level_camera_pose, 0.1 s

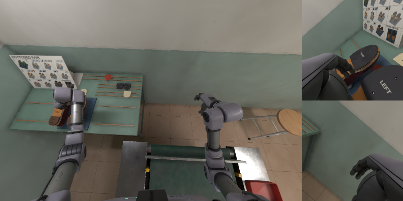R 299 595 223, 0 100 0, -4 0 100, 71, tips 15 4 125, 24 89 125, 5 89 125, -11 40 66, -27 38 59. L -578 678 260, 0 100 -1, 100 0 -3, 77, tips 15 -1 124, 25 -93 125, 5 -93 126, -11 -40 66, -27 -38 59. Base. Camera 1652, 0 92 39, 100 0 0
R575649306500600500496500600071t500500500i500500500m500500500r500500500l500500500 L355670315500600499600500497077t500500500i500500500m500500500r500500500l500500500 B500500500

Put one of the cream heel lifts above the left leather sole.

Li500499500 B531452490
